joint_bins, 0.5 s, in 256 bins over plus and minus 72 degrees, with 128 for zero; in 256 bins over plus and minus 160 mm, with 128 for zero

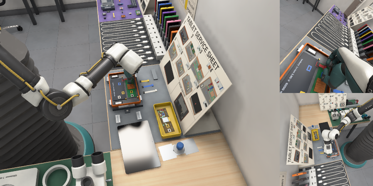R joints 7 32 94 58 -72 -46, 447 -331 786, 0 0 -100, 69 72 0, 4, tips 18 33 106, 18 61 108, 7 43 74, -10 41 65, -22 39 59. Torso joints 372. Base. Camera -60 -851 1541, 48 43 -77, 65 -76 -2

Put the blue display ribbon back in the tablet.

138 138 110 144 124 111 16 128 127 128 127 130 128 128 127 129 128 127 128 128 128 128 128 128 128 128
